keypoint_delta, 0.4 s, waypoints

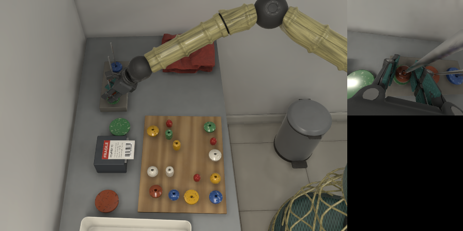R -264 1153 861, -60 79 12, 20 0 98, 38. Base. Camera 1234, -1 84 55, 100 1 0

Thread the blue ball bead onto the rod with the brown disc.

R500500500498500488503500512 B501500500
